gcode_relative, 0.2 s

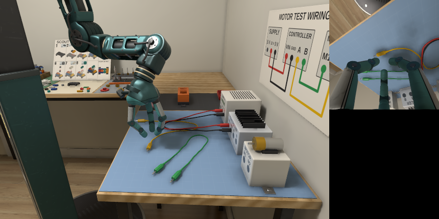R 139 -338 59, 3 -17 -98, 96 -27 8, 26, tips 0 -22 153, 19 11 152, -18 11 152. Base. Camera -211 -781 364, 63 68 -39, 72 -69 -3

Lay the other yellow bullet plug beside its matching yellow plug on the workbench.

G91 G1 X5.6 Y7.6 Z-0.8 A-1.6 B-3.3 C-7.6 S27.3
